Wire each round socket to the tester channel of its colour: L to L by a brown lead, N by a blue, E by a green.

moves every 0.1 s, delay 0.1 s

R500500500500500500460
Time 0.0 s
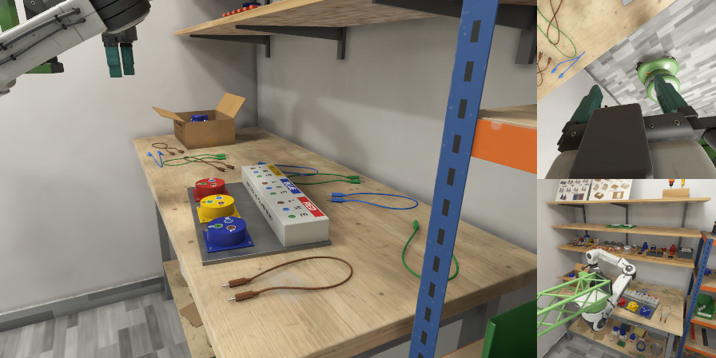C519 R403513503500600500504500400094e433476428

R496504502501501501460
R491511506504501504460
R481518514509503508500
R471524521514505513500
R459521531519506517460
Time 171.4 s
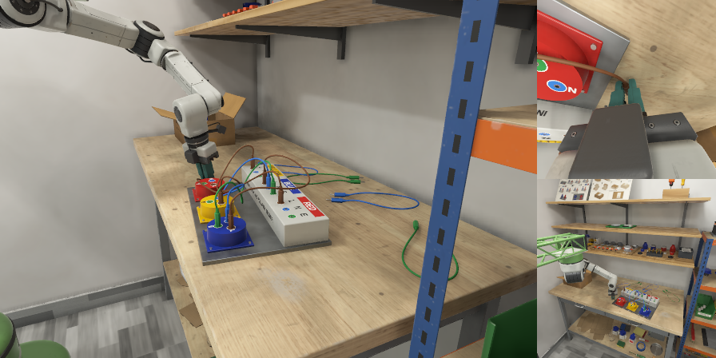C519 R454594511515597519422500562011e404488554

hold
hold
R500500500500500500500
hold
hold
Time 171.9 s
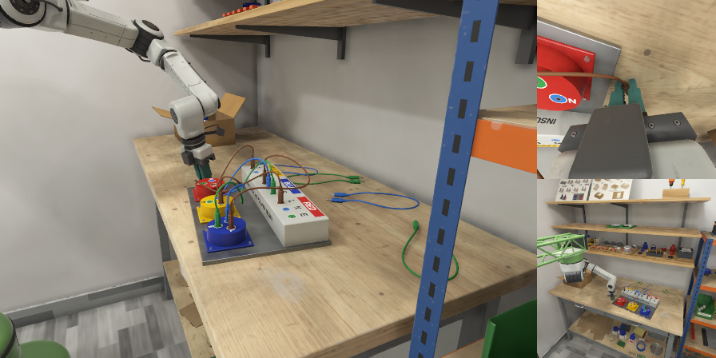C519 R453595511516597517427500569016e404488554

R499500500501500499500
R499499500506500495500
R498499499512500490500
R499498498517500484500
R499498499521500479500
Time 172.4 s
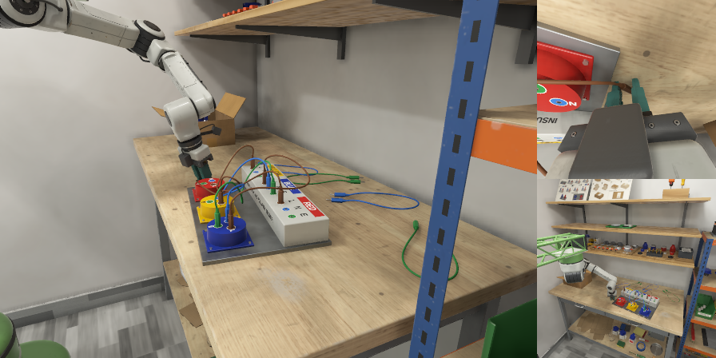C519 R452594511523594526427499569021e405489553

R500497500523500477500
R502497500523500478500
R502497500520500481500
R501498500516500485500
R501499500509500491500
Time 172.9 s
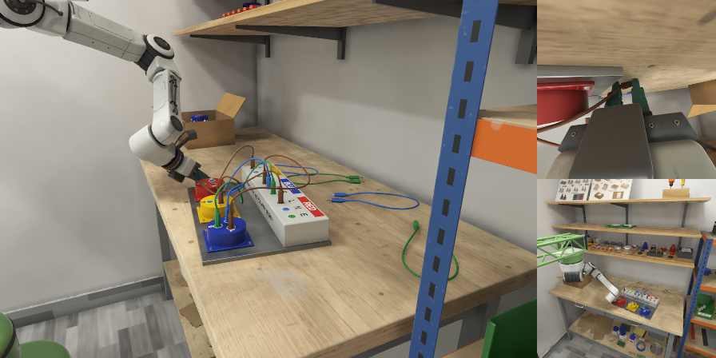C519 R453593511552566555427500569021e414501541

hold
hold
hold
R498500501500500500504
R496500502
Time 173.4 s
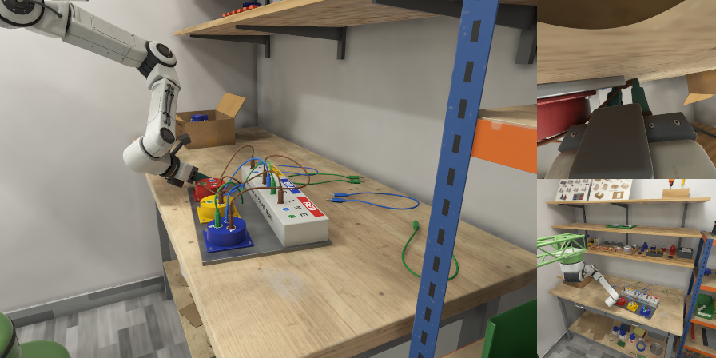C519 R453592511558553561427500569021e416505538

R497501501
hold
R500502500500500501475
hold
hold
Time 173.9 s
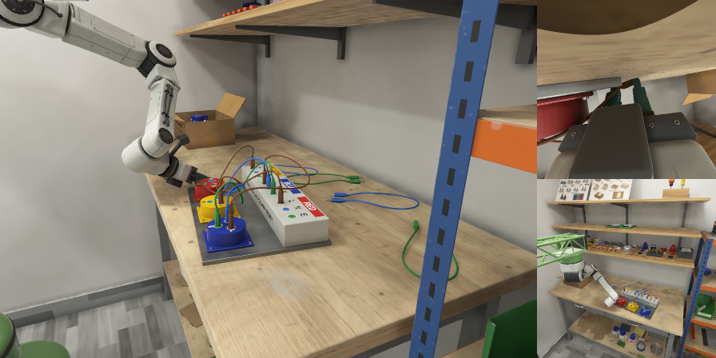C519 R452593511558553561427500569025e415505538

R500502500500500500500
hold
hold
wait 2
R500496500
R499489500499499501500
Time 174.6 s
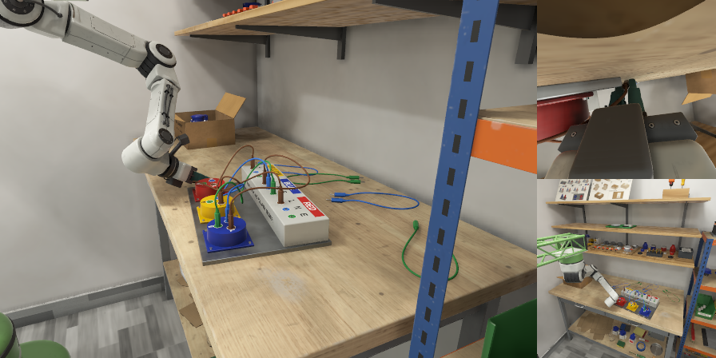C519 R452593511558553562427500569011e416505538

R496481500497495502500
R492478500495490504500
R487480500492484506500
R483484498488478508500
R480489494485473509500
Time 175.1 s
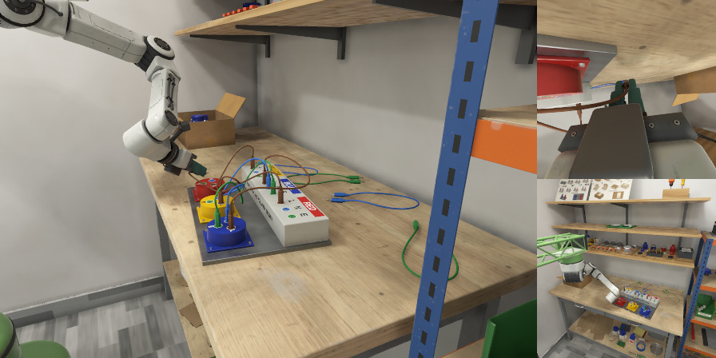C519 R449584511546561564418500558011e413501542

R479492491483471508500e485508509
R480493487482471506500e494497507
R483493483481471504500e500489505
R486493479481471501500e501485506
R489493477481470499500e494491509
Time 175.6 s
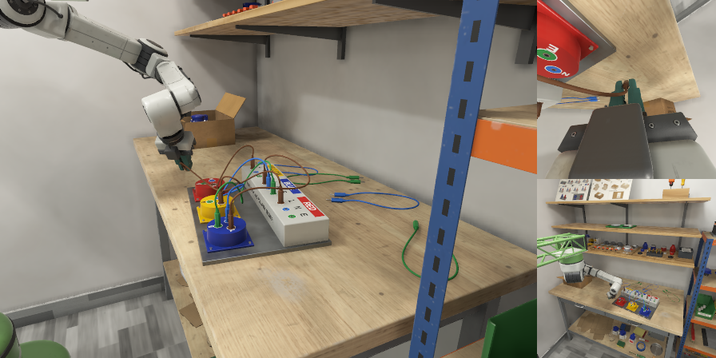C519 R438579505505584554400500510011e408502547

R494493476480470498500e483506510
R498492475480470496500e475518509
R502492475482471493500
R505492475483471491500
R510491476484471489500
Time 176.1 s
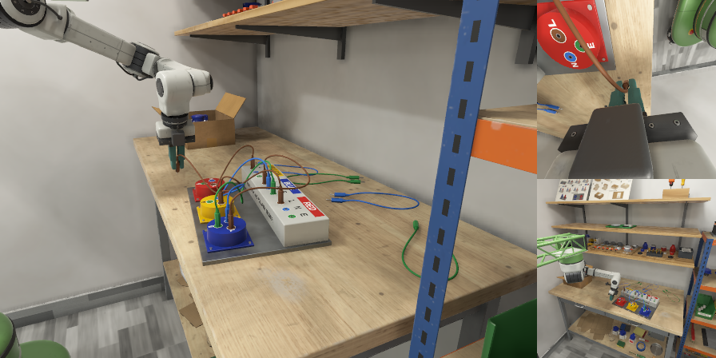C519 R436575493490598519410500456011e399505551

R514490479485471488500
R517491482487471486500
R519490485488471484500
R521489488490471483500
R523489493492471483500e477528489
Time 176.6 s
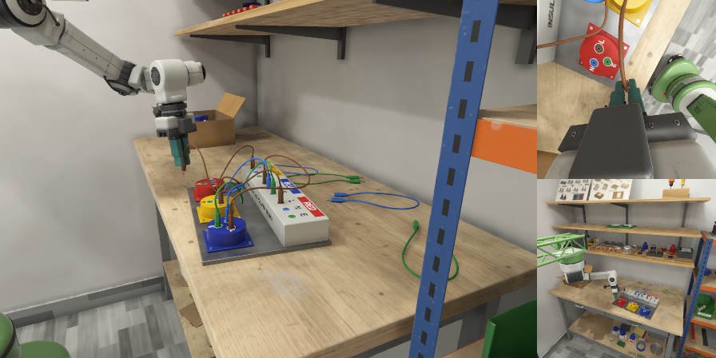C519 R443570482512599492446500416011e385519551

R523491497494471482500e479529485
R521493500496472482500
R518501503498476484500
R515510504499482487500
R512518503500489492500
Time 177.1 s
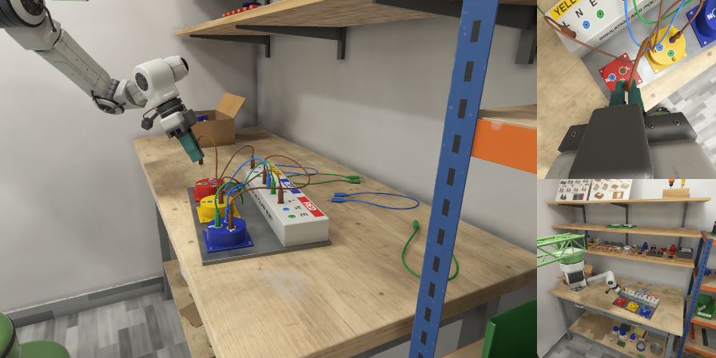C519 R455567481546589497494500400011e375532544

R510521502500494496500
R508517502
R505509500
R503503500
hold
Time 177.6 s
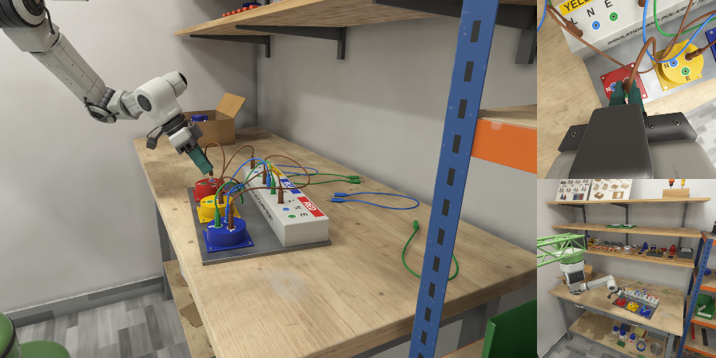C519 R460575482553585503506499400011e371537539

hold
R499500500
hold
R500503500
R501506500
R501508500
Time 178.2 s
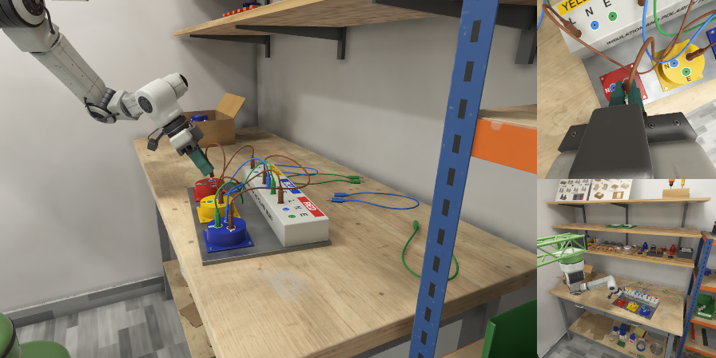C519 R460576482553585502505499400011e371538539

R500507501
R500505500
R500504500
hold
hold
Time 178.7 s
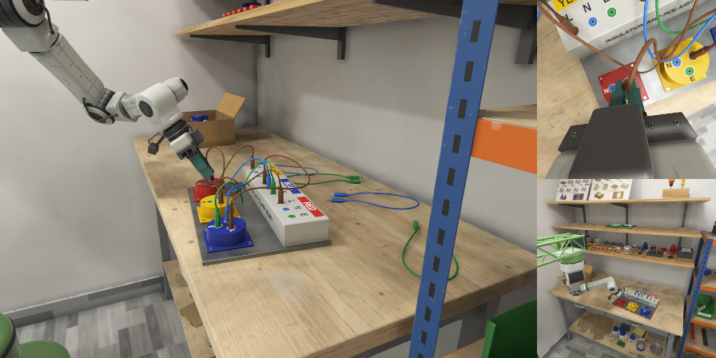C519 R460578482553585502506499400011e370538539

R501501500500500502500
R502499500500500505500
R503495500500500509500
R503492500500500513500
R502494500499500514500
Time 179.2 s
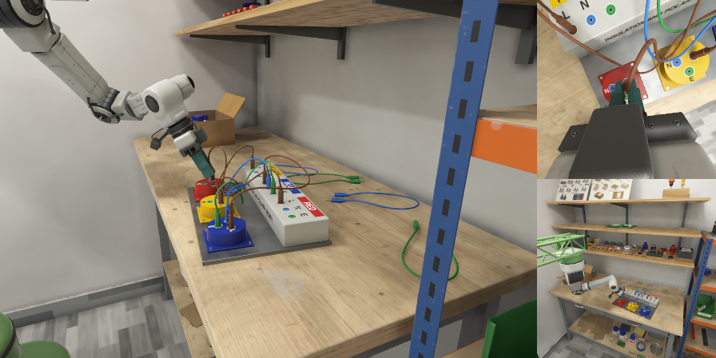C519 R461577482544590502506500400011e374538538

R502496500499500512500
R501498500500500507500
hold
hold
hold
R500501500
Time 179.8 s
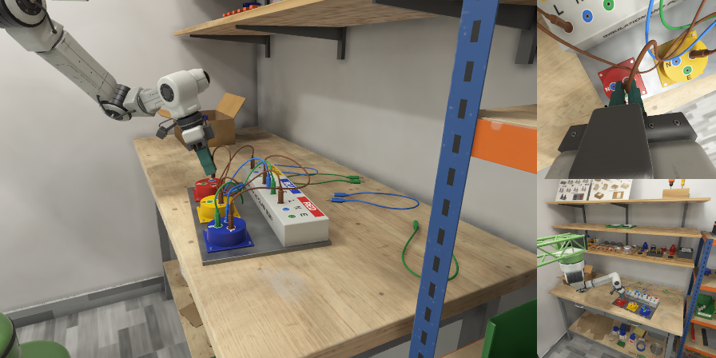C519 R462576482531595502506500400011e384535537

R499503499
R499506499
R500507500
R500506500
R499504500
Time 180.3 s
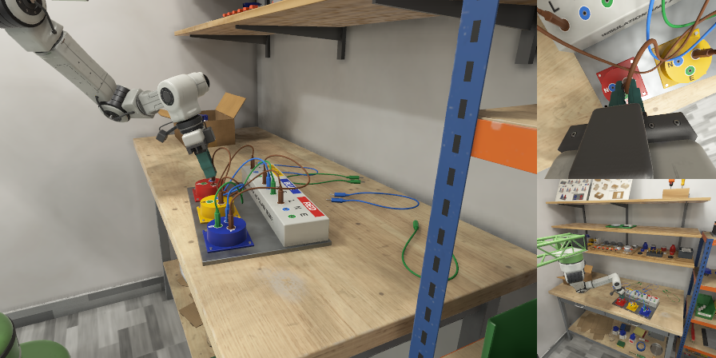C519 R462578482531595502506500400011e383536537

hold
hold
R500506500
R500511500
R500513500
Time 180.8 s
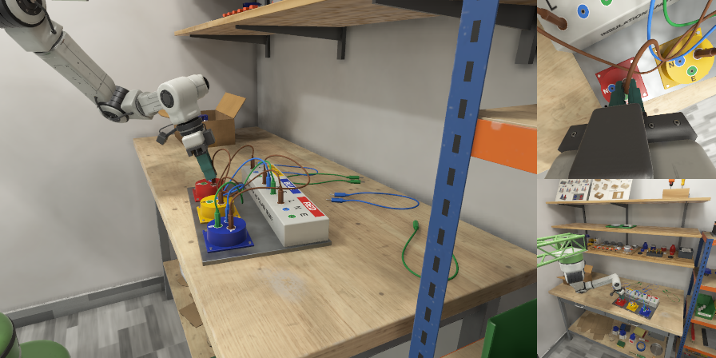C519 R462580482532595502506500400011e382537536

R500516500e499502499
R500514500
hold
R501510500
hold
R501509500
R501504500
R501499500
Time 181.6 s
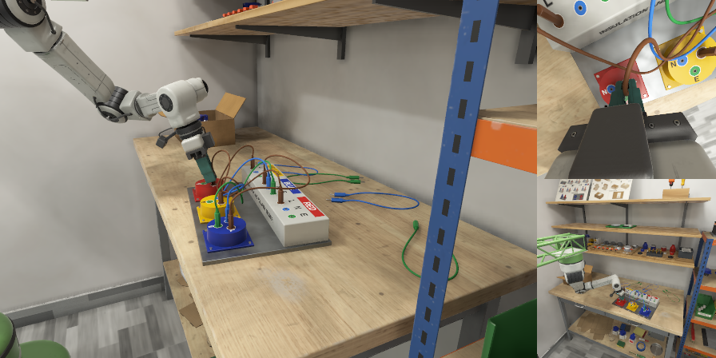C519 R461582482533595502506500400011e381537537

R501497500
hold
hold
R501497500500500500510
R501497500500500500508
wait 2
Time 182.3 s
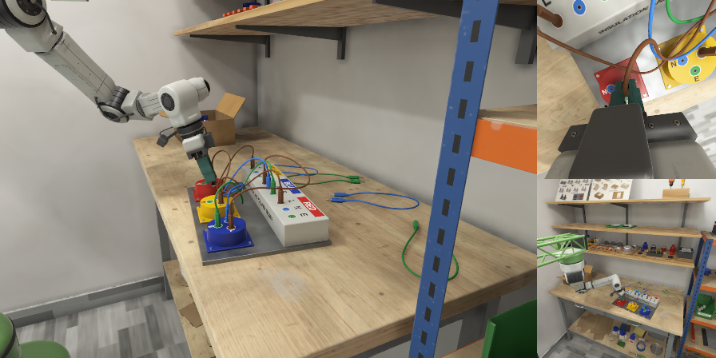C519 R461582482530595502505500400011e382537536

hold
hold
hold
hold
R498495500
R496488500500500500503
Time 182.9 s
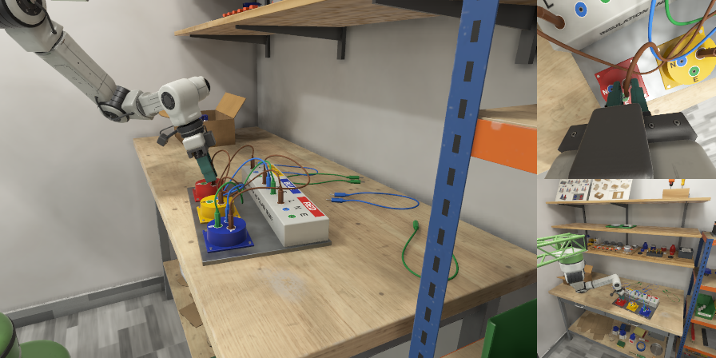C519 R462581482531595502506500400019e383536536

R495475500
R495464500500500500508
R496456502500501501500e513485509
R497454507500502502511e516479512
R500461518500504505500e514473518
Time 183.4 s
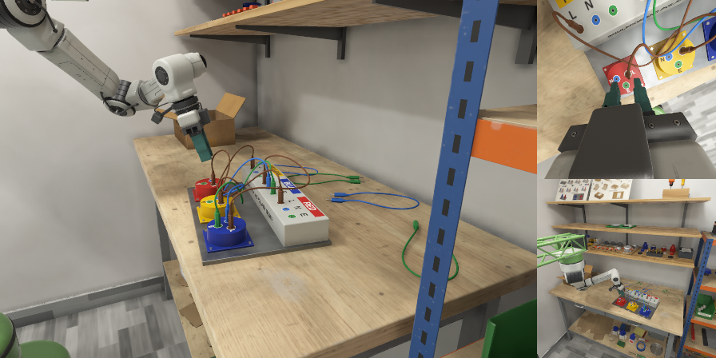C519 R459566482530595501505500400026e386532539

R502473531500507509500e509464526
R503487544500510512500e501464527
R503498553500511514500e496472521
R503503553501511514500e497471519
R503503547502510512500e502467517
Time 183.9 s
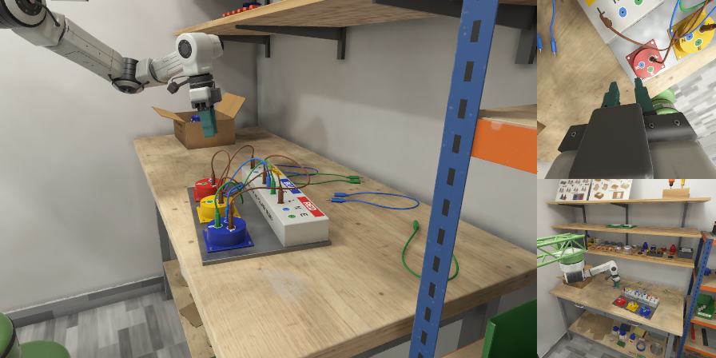C519 R460554504511599498489499401030e389516551

R502502535502507509500e503476511
R501502522501504506500e502488505
R501501510
hold
hold
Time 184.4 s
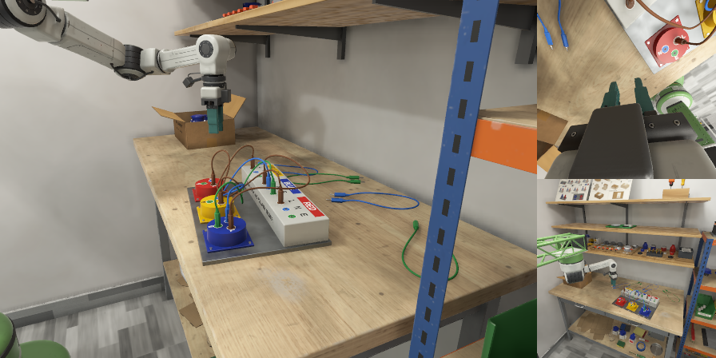C519 R461555517499600500480499402030e390506556

hold
B501499500
B504497500
B508493500
B512490500
B516486500
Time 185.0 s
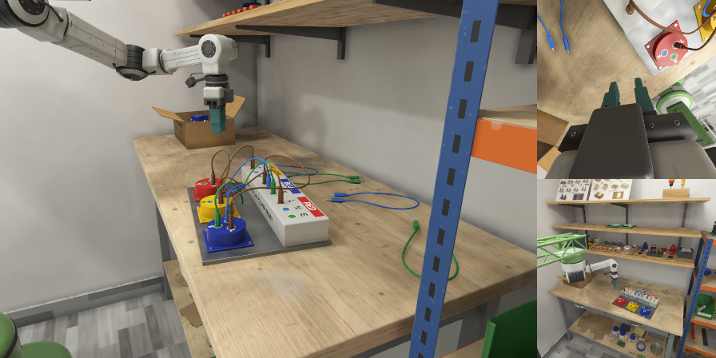C519 R464555516499600500480500402030e392506555

B519483500
B523480500
B526477500
B529475500
B532473500
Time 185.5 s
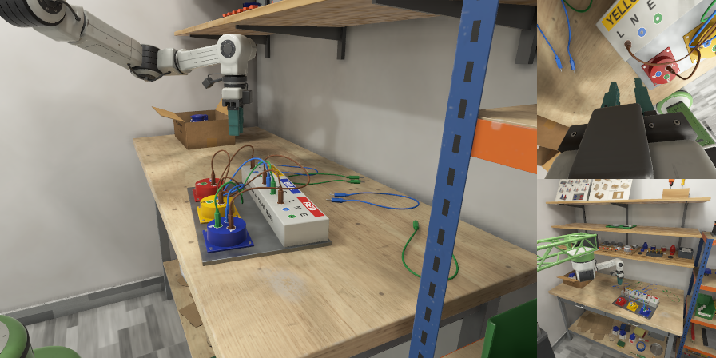C519 R479555509499600500480500402030e405506548

B534471500
B536469500
B537468500
B537467500
B538467500
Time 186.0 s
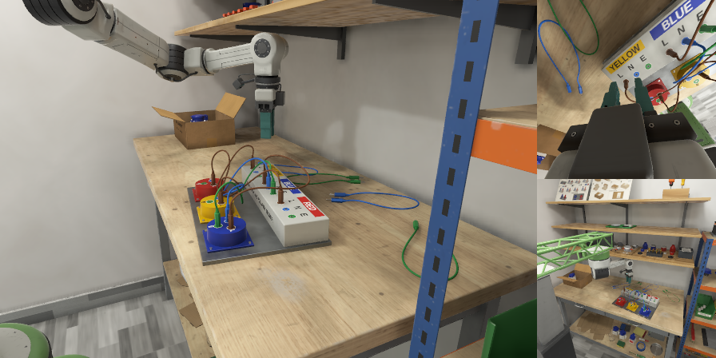C519 R502555498499600500480500402030e428506538

B538467500
B538468500
B537469500
B535469500
B533471500
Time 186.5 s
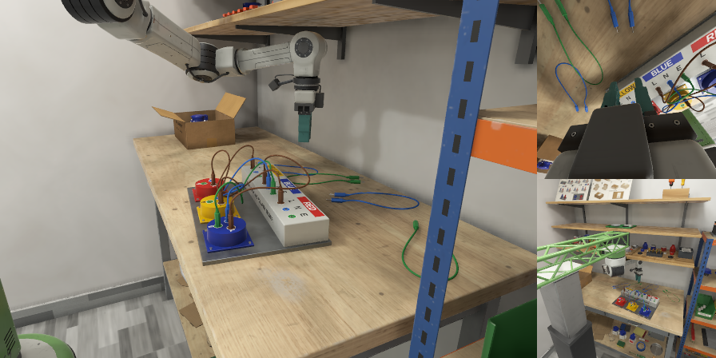C519 R527555486499600500480500402030e453506526

B531473500
B529475500
B526478500
B522481500
B519484500
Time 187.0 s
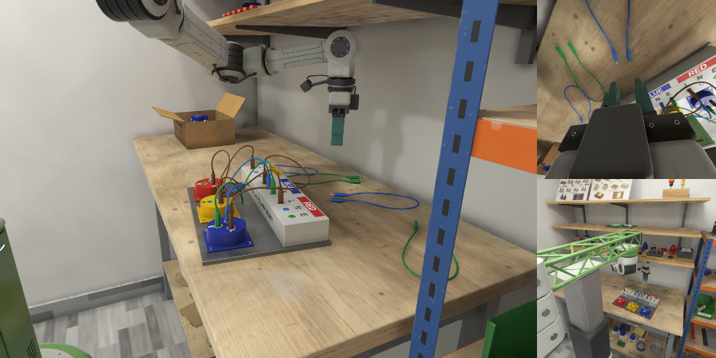C519 R546555477499600500480500402030e473506517

B515487500
B511490500
B507494500
hold
hold
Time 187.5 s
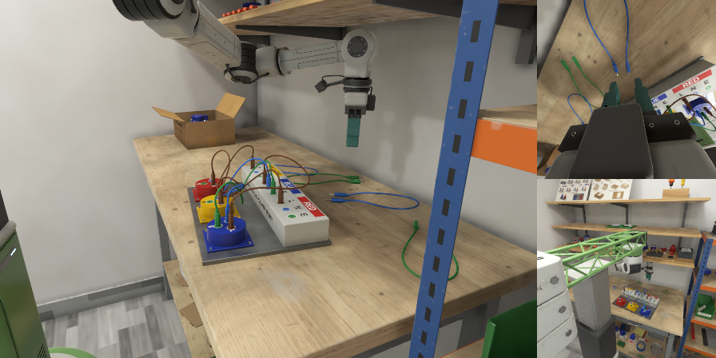C519 R554555474499600500480500402030e482506513

hold
hold
R499507500
R498517500
R498532500
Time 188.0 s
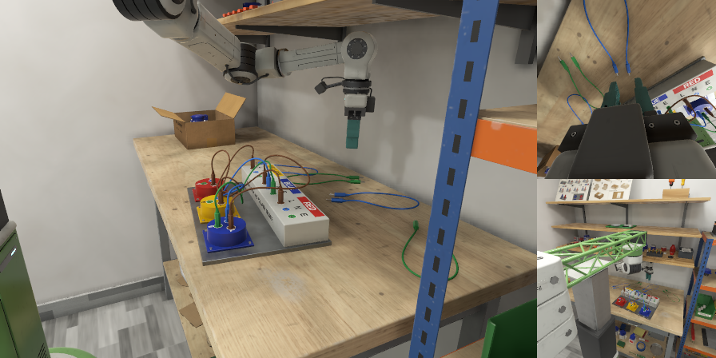C519 R554558474499600500480500402030e482506512

R497544501
R496550501e491522492
R496548501e492519492
R497537501
R498523500
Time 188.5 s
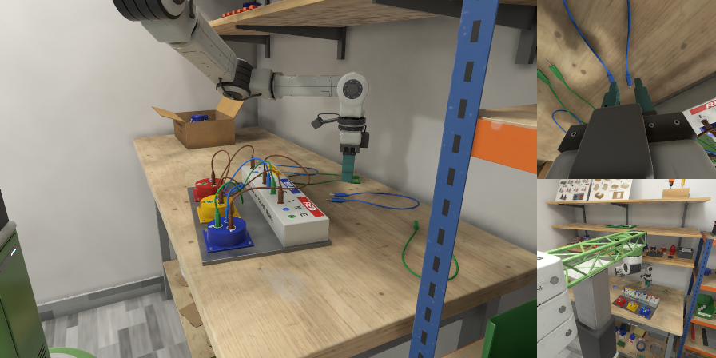C519 R552581474499600500480499402030e478517509

R499511500
hold
hold
hold
R495507500
R490515500
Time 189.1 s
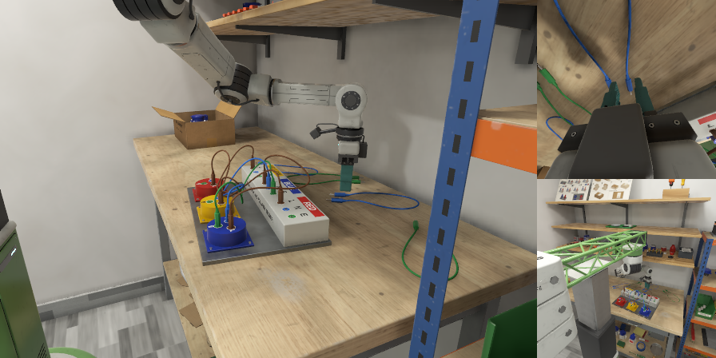C519 R552585474499600500480500402030e477519507

R489520500
R491519501500499500500
R493515501
R496509501500500500470
R498505500
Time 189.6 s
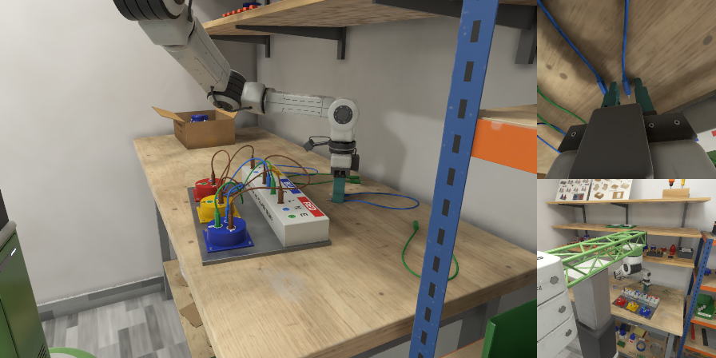C519 R547594475499600500481499402030e472524506

R499502500
hold
hold
hold
hold
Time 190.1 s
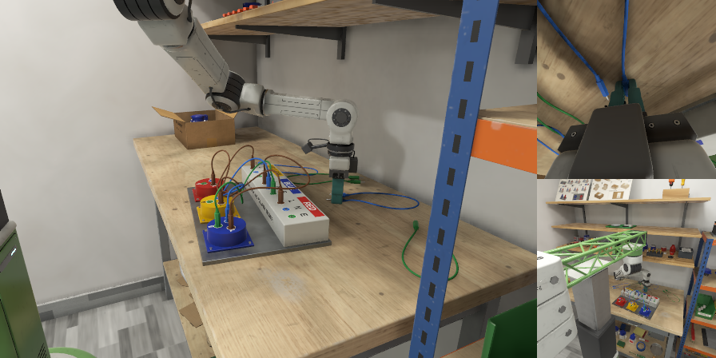C519 R546595475499600500480500402011e471524506

hold
R501495495500496500500
R503490488500491500500
R508490474500482500500e513505491
R511494461500472500500e520511482
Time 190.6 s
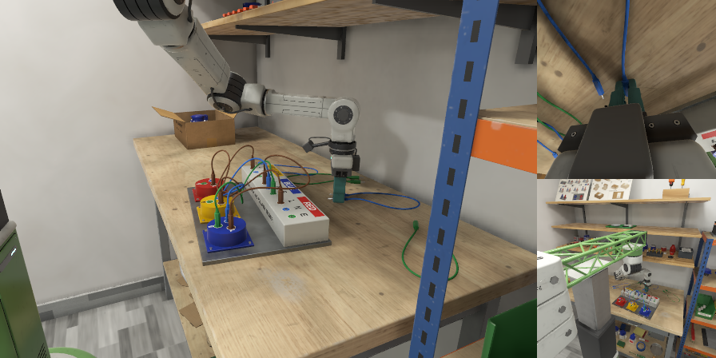C519 R547593471499600500490500401011e472525505

R513497452500466500500e523517474
R514498449500463500500e523520469
R515499448500462500500e524519467
R514500448500462500500
R514500449500463500500
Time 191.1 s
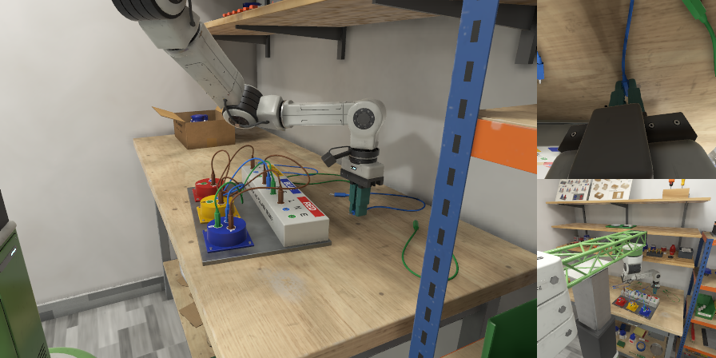C519 R555592445499600499552500414011e484533492

R514500450500463500500
R512503455501467500500
R510506464501474499500e515506473
R506508479500484499500
R502508492499493499510
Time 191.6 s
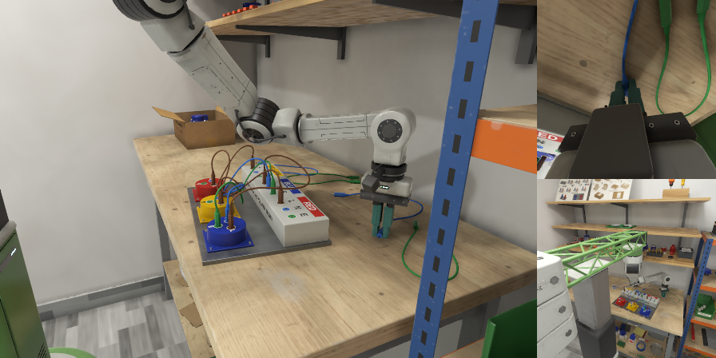C519 R561594422499600500590501456011e495540473

R500505498
hold
hold
hold
hold
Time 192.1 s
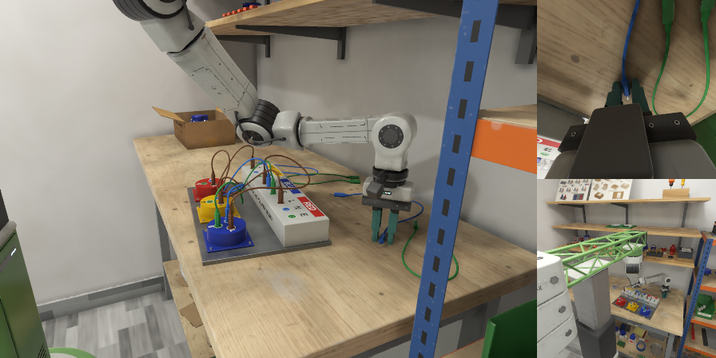C519 R562595421500600499591500459021e495540471

R500499500499500501500
R500498500493500503500
R500498500486500506500
R500498500478500510500
R500496500473500513500
R500496500471500513500
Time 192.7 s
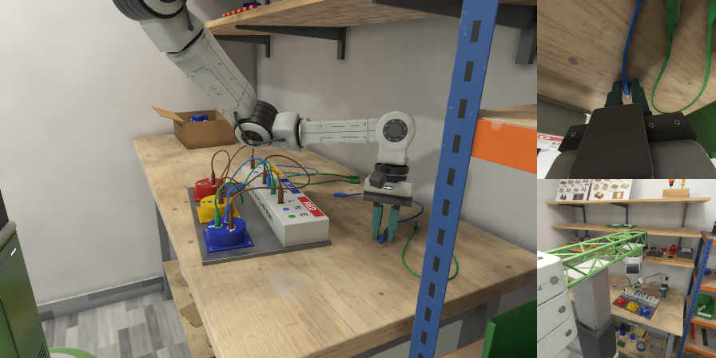C519 R562595421491597480591500459021e493541471

R500496500470500513500
R499497499470500513500
R499497499471500513500
R499497498476500511500
R499498498482500509500
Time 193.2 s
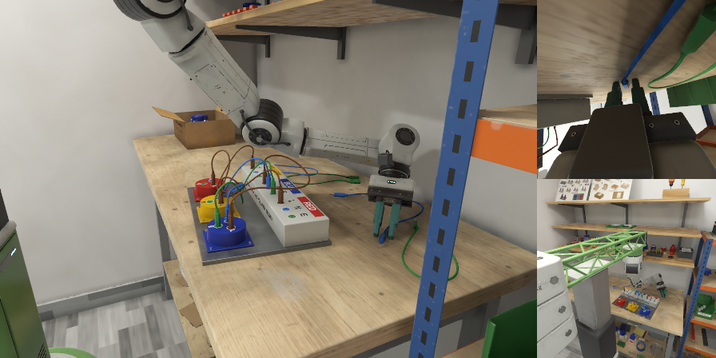C519 R561593421470568433591500459021e498540468

R499499499490500505500
hold
hold
hold
R500501501500500500479
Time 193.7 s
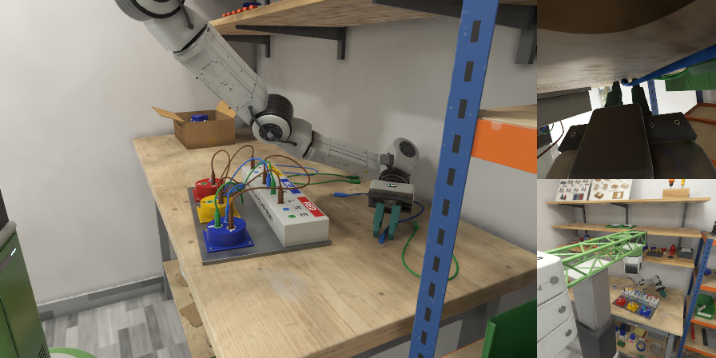C519 R561592421465553423591500459021e503537465

R500502502
hold
hold
hold
R499501500
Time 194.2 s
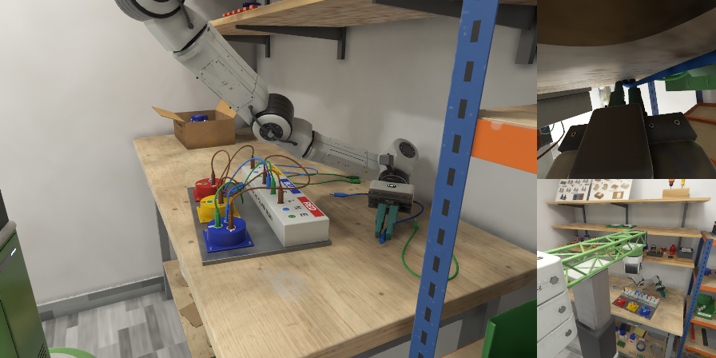C519 R561593421465552422591500459011e503537465

hold
hold
R498496501501500500500
R496489503502501499500
R489480508504503498500
R481474515507506497500e478507520
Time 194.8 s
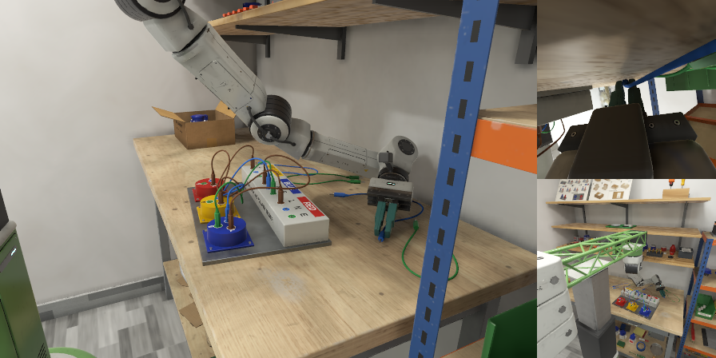C519 R561591422465553423591500459011e501538467

R472469524511508494500e473503531
R464467531513511492500e470495542
R460467536515513491500e471484551
R459468539515514490500e474471557
R460468540515514489500e475458561
